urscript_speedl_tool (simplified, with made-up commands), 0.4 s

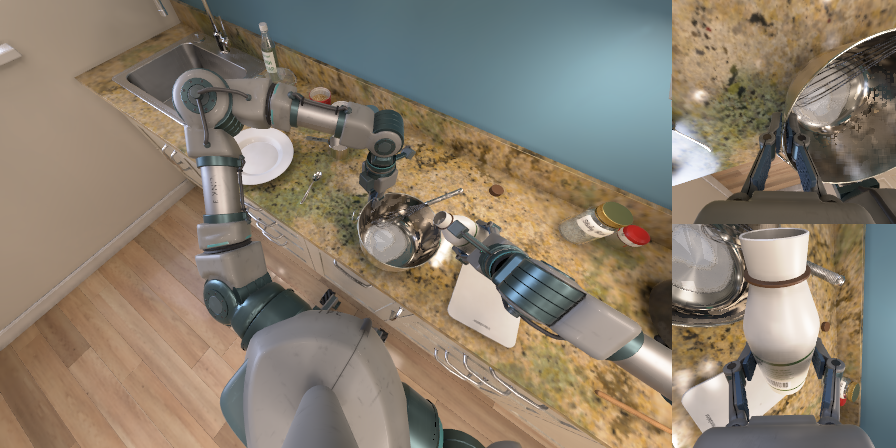R 306 476 191, 16 75 65, 55 -61 57, 64. L 105 531 323, 5 100 -8, 55 -10 -83, 5. Base. Camera 643, 0 90 43, 100 0 0

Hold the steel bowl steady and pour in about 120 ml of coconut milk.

right: speedl(in_tool([0.001, 0.005, 0.004, 0.00, 0.00, 0.00]), a=5)
right: rq_move(93)
left: speedl(in_tool([0.000, 0.000, 0.000, 0.00, 0.00, 0.00]), a=5)
left: rq_move(235)
set_base([0.000, 0.000, 0.000])
